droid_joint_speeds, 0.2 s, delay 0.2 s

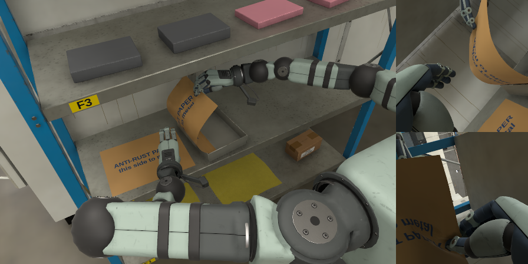R joints 74 16 102 60 13 -25 -131, 646 104 756, 44 63 -64, -3 72 69, 0, tips 12 33 106, 18 42 105, 4 40 106, -11 38 102. L joints 103 62 24 115 -47 23 -98, 538 243 665, 62 -25 -75, -71 23 -67, 81, tips 13 24 95, 18 -103 96, 3 -103 97, -11 -104 93. Torso joints 479. Camera -69 429 1336, 66 -29 -69, -45 -89 -6

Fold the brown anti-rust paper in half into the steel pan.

[-0.09, 0.04, -0.28, -0.14, -0.09, -0.11, -0.15, 1.00, 0.000, 0.000, 0.000, 0.000, 0.000, 0.000, 0.000, 0.000, 0.000, 0.000, 0.000, 0.000, 0.00, 0.00, 0.00, 0.00, 0.00, 0.00, 0.00, 0.00, 0.000, 0.000, 0.000, 0.000, 0.000, 0.000, 0.000, 0.000, 0.000, 0.000, 0.000, 0.000, 0.000]
